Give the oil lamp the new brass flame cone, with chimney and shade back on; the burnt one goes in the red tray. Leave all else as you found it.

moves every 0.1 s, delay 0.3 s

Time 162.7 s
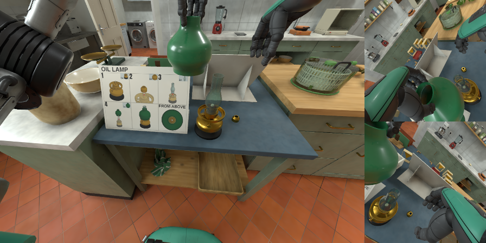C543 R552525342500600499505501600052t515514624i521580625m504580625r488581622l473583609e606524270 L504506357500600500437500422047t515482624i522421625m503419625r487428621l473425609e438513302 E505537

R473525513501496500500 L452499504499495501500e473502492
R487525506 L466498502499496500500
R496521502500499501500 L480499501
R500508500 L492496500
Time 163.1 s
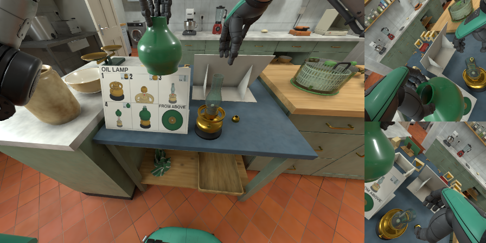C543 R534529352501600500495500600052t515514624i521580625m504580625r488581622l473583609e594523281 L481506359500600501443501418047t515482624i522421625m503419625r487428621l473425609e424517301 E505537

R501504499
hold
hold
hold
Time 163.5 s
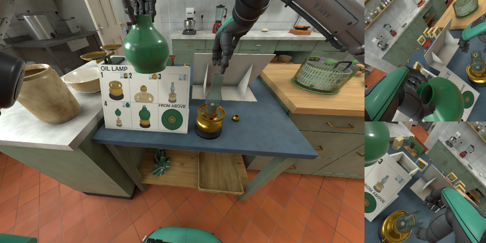C543 R531535353500600500494500600052t515514624i521580625m504580625r488581622l473583609e592526282 L473505360500600500445500416047t515482624i522421625m503419625r487428621l473425609e417516298 E505537

L500499500
R500502500
R500506500
R499515500
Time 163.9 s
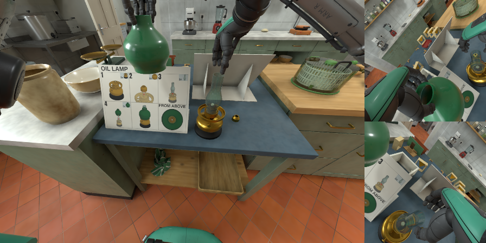C543 R532535353500600500494500600052t515514624i521580625m504580625r488581622l473583609e593526282 L473505360500600500446500416047t515482624i522421625m503419625r487428621l473425609e418516299 E505537

R500524500
R500531500
R500532500
R500527499t500505500i500495500m500495500r500495500l500493500
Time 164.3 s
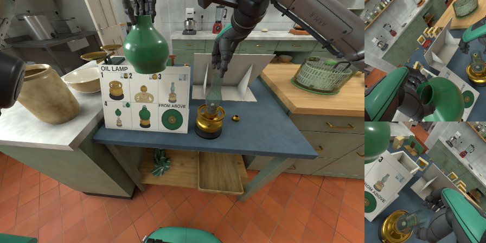C543 R531540353500600500494500600052t515514624i521580625m504580625r488581622l473583609e593528282 L473505360500600500445500416047t515482624i522421625m503419625r487428621l473425609e418517299 E505537

R500520499
R500511499t500505500i500495500m500496500r500495500l500494500
R500504499t500504500i500495500m500496500r500495500l500494500
Rt500503500i500495500m500496500r500495500l500494500
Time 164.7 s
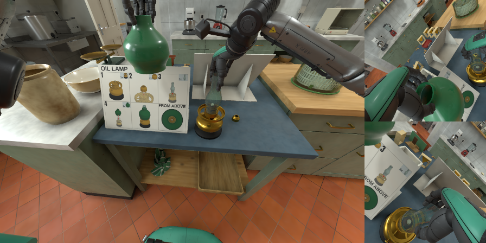C543 R531552353500600500494500600047t515516624i521578625m504577625r488579622l473579609e596533280 L473505360500600500445500416047t515482624i522421625m503419625r487428621l473425609e418517299 E505537

Rt500503500i500495500m500496500r500495500l500494500
Rt500503500i500495500m500496500r500495500l500495500
Rt499500500i501500500m500501500r500495500l500499500
Rt500511498i500496499m500499499
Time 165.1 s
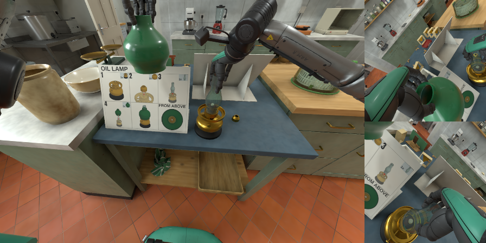C543 R531554353500600500494500600037t515520624i521571625m504573625r488572622l472571609e597535280 L473505360500600500445500416047t515482624i522421625m503419625r487428621l473425609e418517299 E505537

Rt502521495i499490498m500496499
Rt503527492i499486496m500492498
Ri499485496m500491498 Lt502460486i498526494m503517495r501503500
Rt502525492i499483495m501489497r500498500l500498500
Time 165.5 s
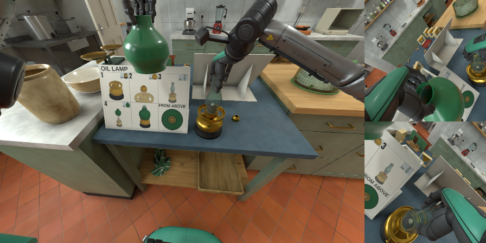C543 R531554353500600500494500600034t515523624i521570625m504572625r488567622l472569609e597535280 L473505360500600500445500416047t515482624i522421625m503419625r487428621l473425609e418517299 E505537

Rt501517496i499487497m501491498
Rt501516496 Lm502517496r501500500
Rt501517496
R500498499i500488497
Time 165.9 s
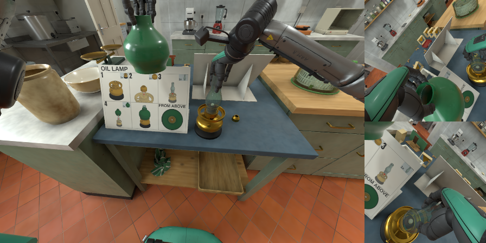C543 R531554353500600500494500600032t516525624i521570625m504572625r488566622l472569609e597535280 L473505360500600500445500416047t515482624i522421625m504419625r487428622l473425609e418517299 E505537

R500493499 Lt503460486i497525494r501503499
R500486499
R500475499
R500466499
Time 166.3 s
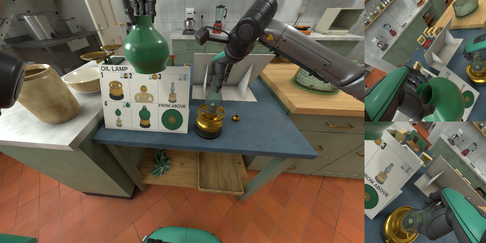C543 R531553353500600500494500600032t516523624i521569625m504571625r488565622l472567609e597535280 L473505360500600500445500416047t514482624i522421625m505419626r488427622l473425609e418517299 E505537

R500462501t501522494i499488497
R499464503t501525492i499486496m500491497
R499476511500502500500t502527491i499485496
R498489520500504500500
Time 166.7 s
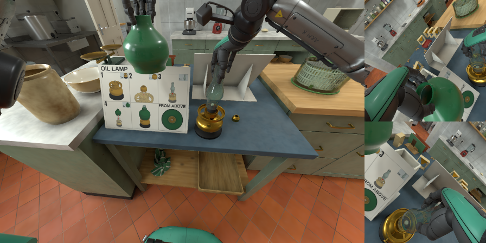C543 R531545353500600500494500600032t516523624i522569625m504571625r488565622l472567609e595530281 L473505360500600500445500416047t515482624i520421625m505419626r488428622l473425609e418517299 E505537

R499504532500506500500t502526492m501490497
R498514541501507500500
R498523546501507499500
R498528546501507499500 Lt504460486r500504499
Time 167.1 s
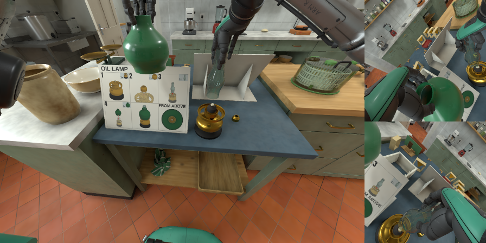C543 R531535358500600499497501600031t516525624i522569625m504572625r488565622l472567609e590525284 L473505360500600500445500416047t515482624i520421625m505419626r488428622l473425609e418517299 E505537

R498534541501507500500
R498539535502506500500
R499545527502505500500 Lr501501500
R500549520
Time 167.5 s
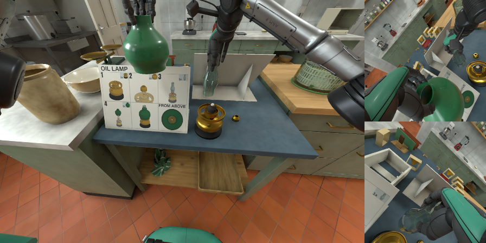C543 R530545377500600499507501600031t516524624i522569625m504572625r488565622l472567609e579525289 L473505360500600500446500416047t515482624i520421625m505419626r487428621l473425609e418516298 E505537

R500549511501502500500
R500544505
R499531501
R500519499
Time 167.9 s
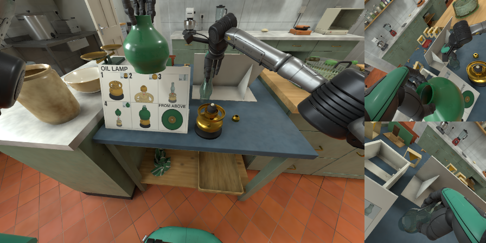C543 R530561387500600499513501599031t516524624i522569625m504572625r488565622l472567609e571530292 L473505360500600500446500416047t516482624i520421625m505419626r487428622l473425609e418517299 E505537

R500508499
hold
hold
R500499499
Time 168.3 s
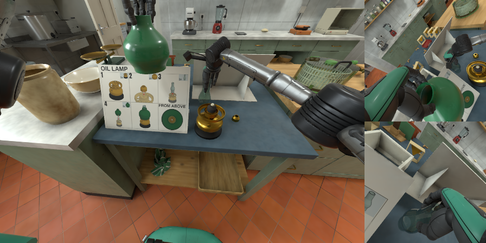C543 R530576389500600500514500599031t516524624i522569625m504572625r488565622l472567609e571536291 L473505360500600500445500416047t516482624i520421625m505419626r487428622l473425609e418517299 E505537

R500500499
R500504499
R500509499
R500513499
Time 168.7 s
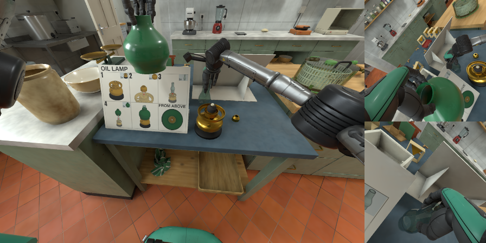C543 R530576389500600500514500599031t516524624i522569625m504572625r488565622l472567609e571537291 L473505360500600500445500416047t516482624i520421625m505419626r487428622l473425609e418517299 E505537

R501513499t501519495i499488497m500492498
R501508500t500507499i499496499m500497499
R500503500t500499500i500501500m500501500r500501500l500501500
Rt500499500i500501500r500502500l500502500
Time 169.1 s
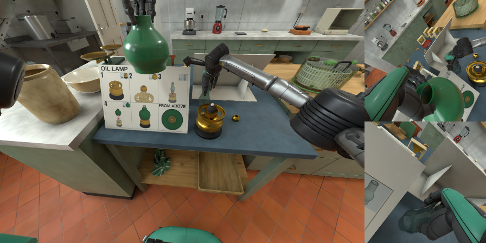C543 R530581388500600500514500599031t516524624i522569625m504572625r488565622l472567609e571538291 L473505360500600500445500416047t516482624i520421625m505419626r487428622l473425609e418517299 E505537

Rt500499500i500502500m500502500r500503500l500503500
Rt500498500i500502500m500503500r500503500l500503500
Rt500494500i500505500m500505500r500507500l500507500
Rt500491500i500508500m500507500r500512500l501510500
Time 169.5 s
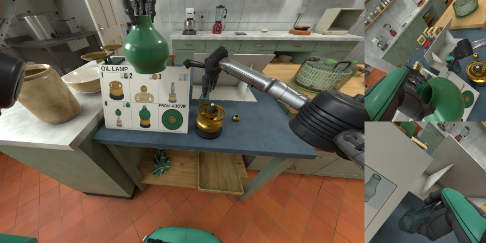C543 R530582389500600500514500599036t516522624i522571626m504573626r488566622l472568609e571539291 L473505360500600500445500416047t516482624i520421625m505419626r487428622l473425609e418517299 E505537

Rm500504500r500511500
Rt499497500i499504500l500506500
R500498499t499500500i499500500m500499500r500502500
R500493499
